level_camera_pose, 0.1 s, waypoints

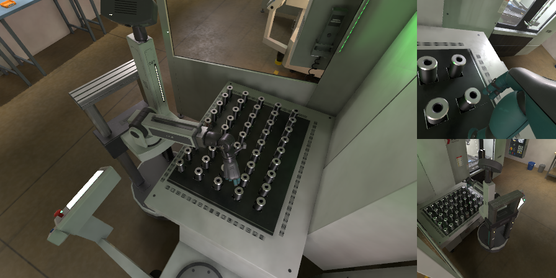R 138 1044 473, 11 98 16, 19 14 -97, 63, tips 15 9 122, 24 86 123, 6 86 123, -9 31 78, -18 32 71. Base. Camera 1216, 0 83 56, 100 0 0
R535761368511598516519514403063t500500500i500500500m500500500r500500500l500500500 B500500500

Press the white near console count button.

R524761351515597517508516402063r500500499l500500499
